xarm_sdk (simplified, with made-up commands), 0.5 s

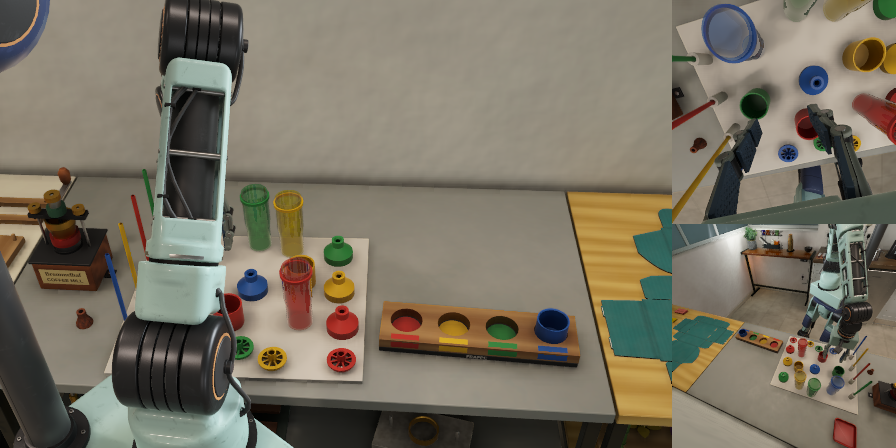R 369 384 161, 0 -1 -100, 61 -79 0, 67. Base. Camera -258 -501 1058, 57 52 -64, 65 -76 -3
arm.set_servo_cartesian([369.0, 384.1, 160.9, 179.8, 0.5, 37.9])
arm.set_gripper_position(415)
base.move(0.0, 0.0, 0.0)

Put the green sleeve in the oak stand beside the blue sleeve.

arm.set_servo_cartesian([339.0, 433.8, 98.3, 180.3, 0.1, 41.2])
